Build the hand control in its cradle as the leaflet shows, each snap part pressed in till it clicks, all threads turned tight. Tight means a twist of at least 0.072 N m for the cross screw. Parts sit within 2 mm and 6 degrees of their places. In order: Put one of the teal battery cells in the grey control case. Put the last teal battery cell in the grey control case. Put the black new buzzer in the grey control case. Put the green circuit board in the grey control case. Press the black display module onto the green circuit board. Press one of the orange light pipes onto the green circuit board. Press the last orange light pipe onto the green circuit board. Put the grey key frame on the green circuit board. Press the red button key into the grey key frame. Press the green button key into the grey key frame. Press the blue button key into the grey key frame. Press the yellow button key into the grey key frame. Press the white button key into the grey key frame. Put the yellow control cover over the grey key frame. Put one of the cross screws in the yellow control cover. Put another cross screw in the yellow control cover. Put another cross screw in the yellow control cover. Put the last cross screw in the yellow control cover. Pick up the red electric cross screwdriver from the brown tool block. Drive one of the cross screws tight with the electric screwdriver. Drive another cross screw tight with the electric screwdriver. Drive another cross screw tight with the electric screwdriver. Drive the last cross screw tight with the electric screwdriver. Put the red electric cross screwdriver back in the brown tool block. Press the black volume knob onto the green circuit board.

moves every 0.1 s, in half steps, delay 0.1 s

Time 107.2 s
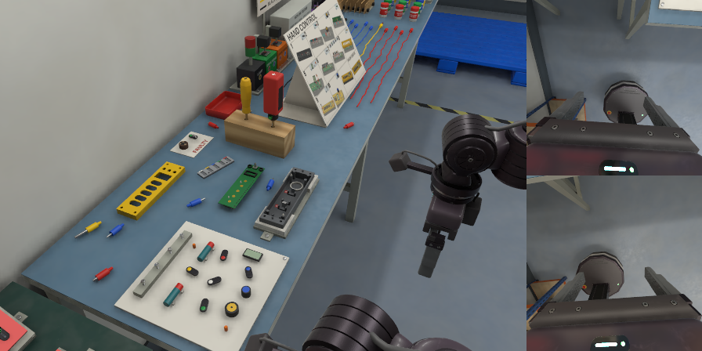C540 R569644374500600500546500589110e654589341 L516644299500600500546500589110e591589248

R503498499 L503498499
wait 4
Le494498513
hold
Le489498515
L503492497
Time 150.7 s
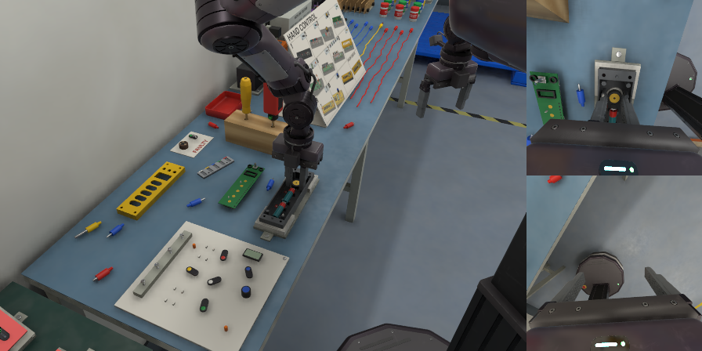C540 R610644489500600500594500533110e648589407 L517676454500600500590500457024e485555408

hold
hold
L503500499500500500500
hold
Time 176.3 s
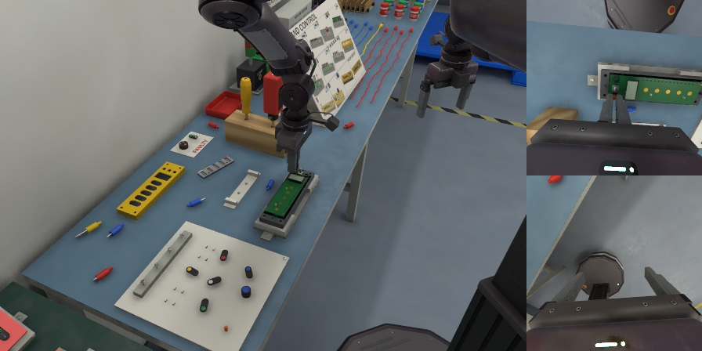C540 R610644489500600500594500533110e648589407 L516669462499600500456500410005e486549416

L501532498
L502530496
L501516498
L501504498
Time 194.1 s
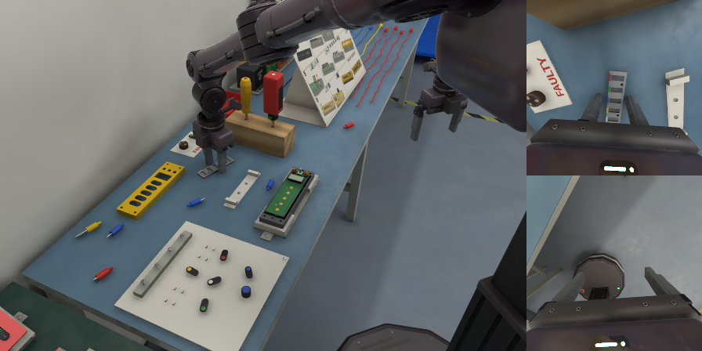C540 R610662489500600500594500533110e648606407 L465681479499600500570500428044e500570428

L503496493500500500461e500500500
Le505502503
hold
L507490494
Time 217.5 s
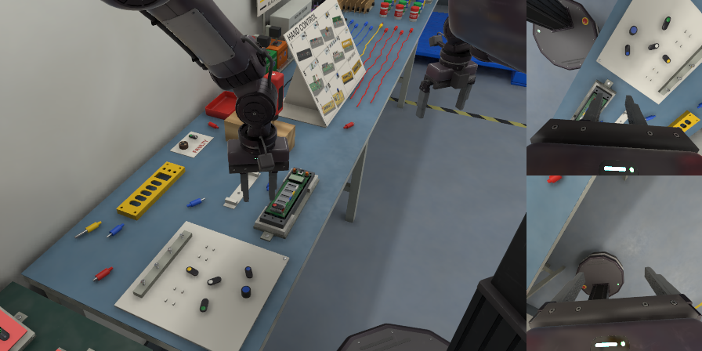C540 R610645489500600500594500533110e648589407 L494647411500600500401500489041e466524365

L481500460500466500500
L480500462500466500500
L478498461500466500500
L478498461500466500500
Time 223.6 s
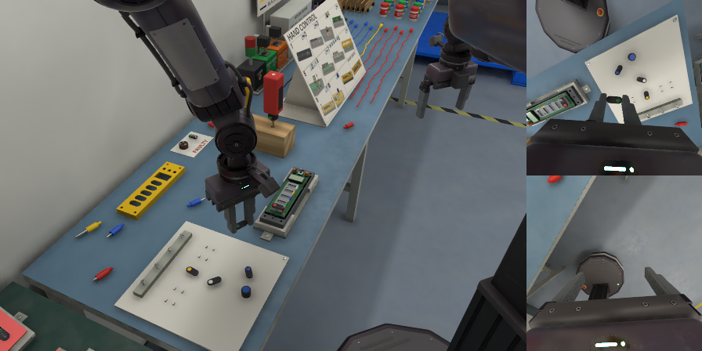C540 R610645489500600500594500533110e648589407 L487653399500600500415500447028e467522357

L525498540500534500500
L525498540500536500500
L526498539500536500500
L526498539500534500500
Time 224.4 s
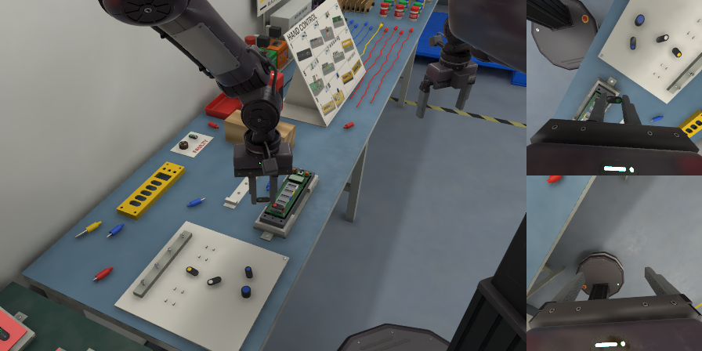C540 R610645489500600500594500533110e648589407 L498653417500600500400500497028e466530371

L526502539500536500500
L526508539500534500500
L528514539500534500500
L526526539502534501500
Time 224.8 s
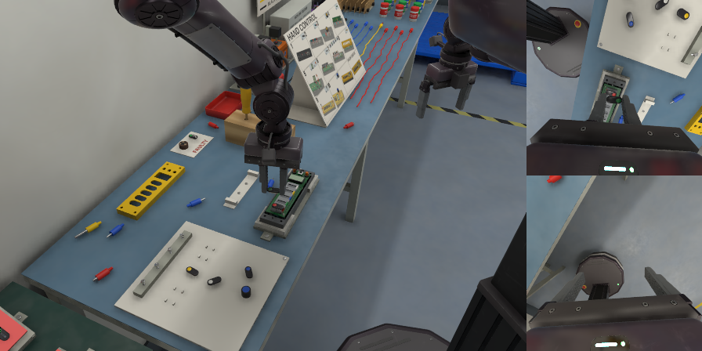C540 R610645489500600500594500533110e649589407 L503655426501600500403501524028e467535380

L522544534502530501500
L516550523500520500500
L509544509500508500500
L504528500
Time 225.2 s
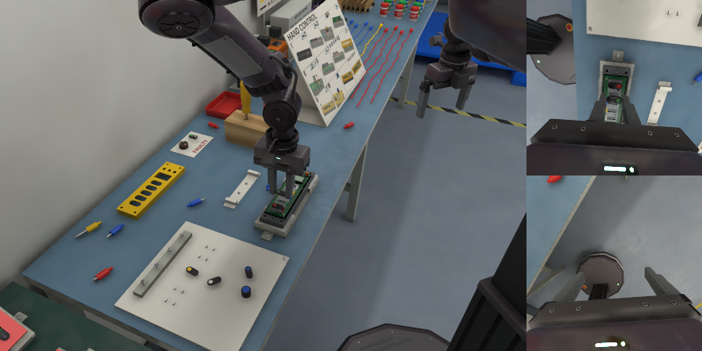C540 R610645489500600500594500533110e649589407 L507664432500600500409501542028e471542390

hold
hold
L501498498
hold
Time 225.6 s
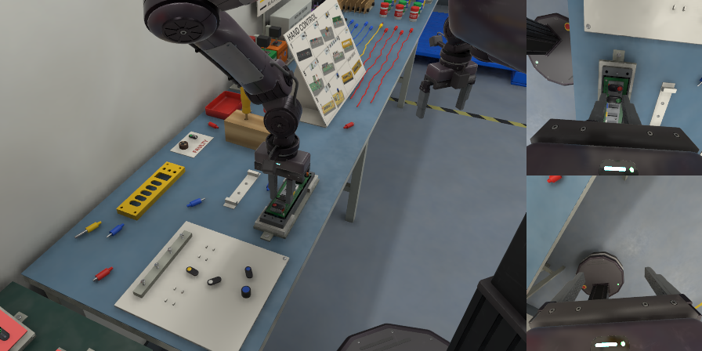C540 R610645489500600500594500533110e649589407 L507667432500600500409500542028e472544391

L502502501500502500500
L502508501
L503510499
L503510499
L503506499
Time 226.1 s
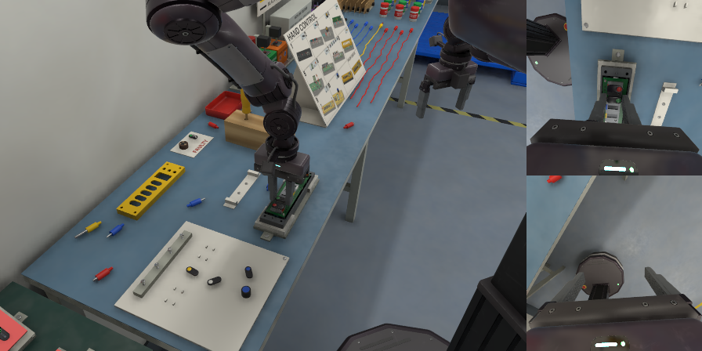C540 R610645489500600500594500533110e649589407 L507669433500600500410500543028e473545392

L503502499
hold
hold
L503510499
L503516499
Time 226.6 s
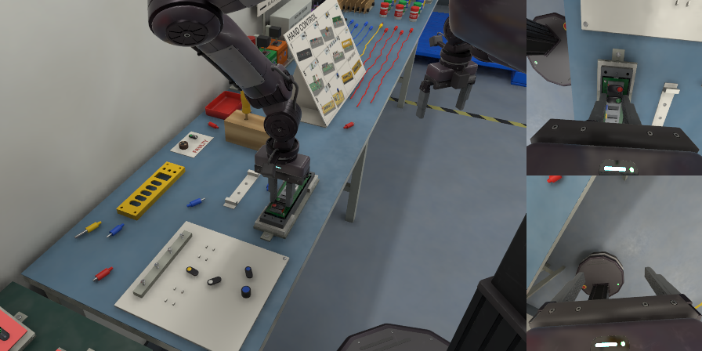C540 R610645489500600500594500533110e649589407 L507669433500600500410500543028e473545392

L503522499
L503530499
hold
L503528499
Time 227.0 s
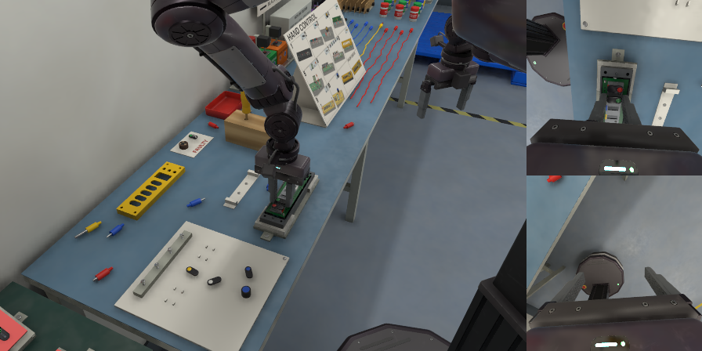C540 R610645488500600500594500533110e648589407 L507670433500600500410500543028e473546393

L503516499
L503506499
L503502499
hold
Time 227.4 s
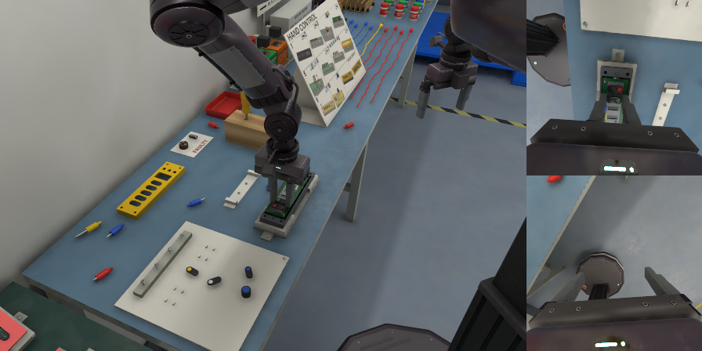C540 R610645489500600500594500533110e648590407 L507670433500600500410500543028e473546392

L503502499502500501500
hold
hold
L503502497500500500513
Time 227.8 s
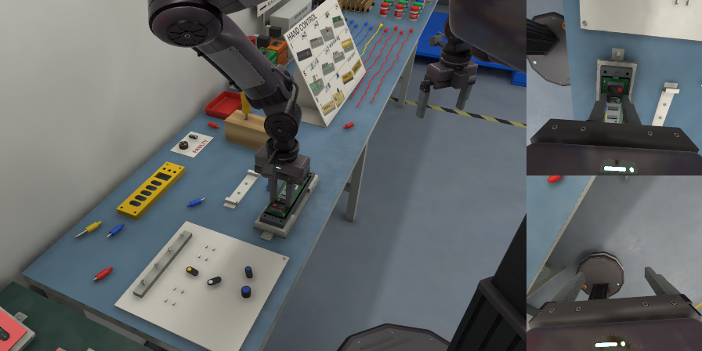C540 R610645489500600500594500533110e649589407 L507670433500600501410500543028e473545392

hold
hold
hold
hold
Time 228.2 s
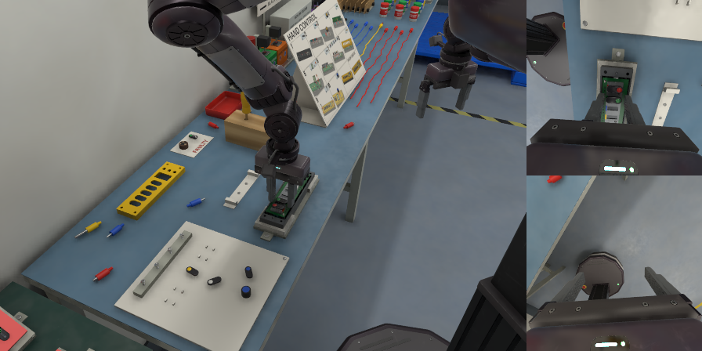C540 R610645489500600500594500533110e649589407 L507670433500600500410500543041e473545392

hold
L500496500
L500482500
L503464499
L501442494500492500500
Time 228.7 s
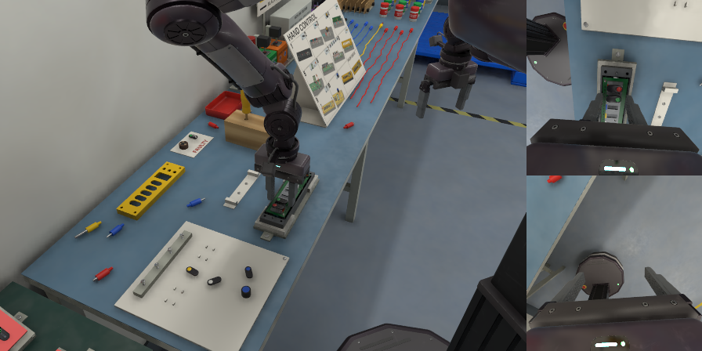C540 R610645489500600500594500533110e649589407 L507667433500600501410500543041e473545392

L497426488500484500500e479456475
L496434480500476500500e482462472
L494452475500468500500
L492468474500464500500
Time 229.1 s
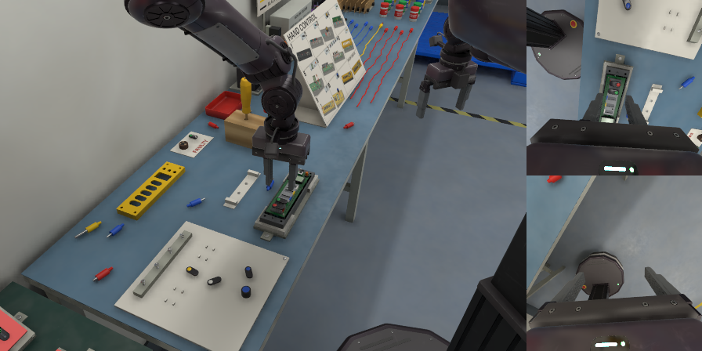C540 R610645489500600500594500533110e649589407 L506654430500600501405500530041e468537386

L491476476498464499500
L491484476498466499500
L494488475500466500500
L495490473499464502500
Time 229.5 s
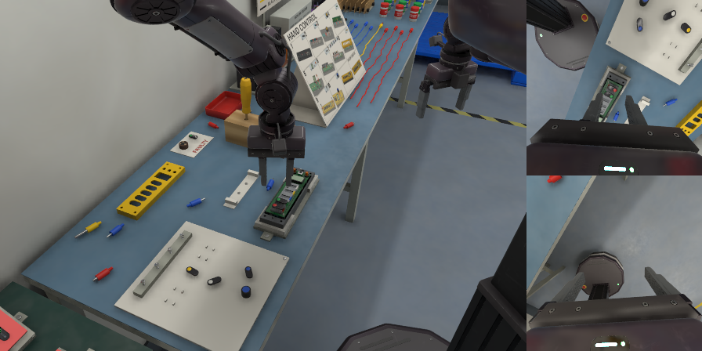C540 R610645489500600500594500533110e648590407 L504649425501600500400501503041e467533378

L492492474499464502500
L492494474500466500500
L492496474500466500500
L492498474500466500500
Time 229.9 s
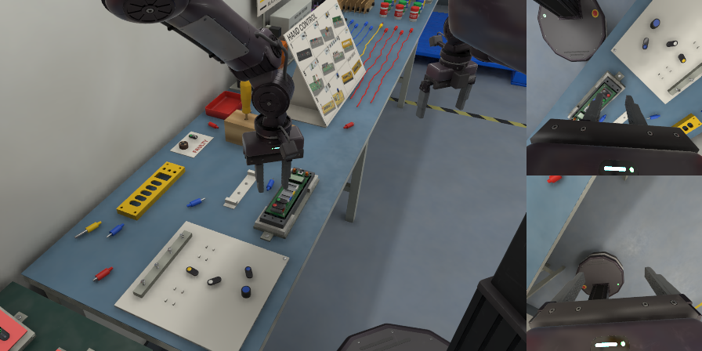C540 R610645489500600500594500533110e648590407 L502648419500600500403500476041e466531373

L492498474500466500500
L494498475500466500500
L494500475500464500500
L494500475502464501500
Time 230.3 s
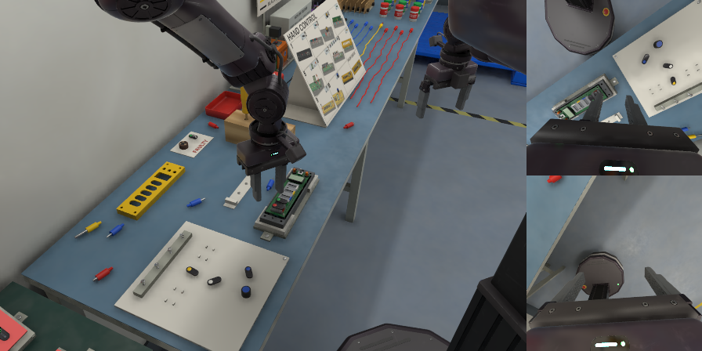C540 R610645489500600500594500533110e648590407 L499648414500600500413500451041e466528368

L492498474502466501500
L492498474500466500500
L492498474500466500500
L492498474500466500500
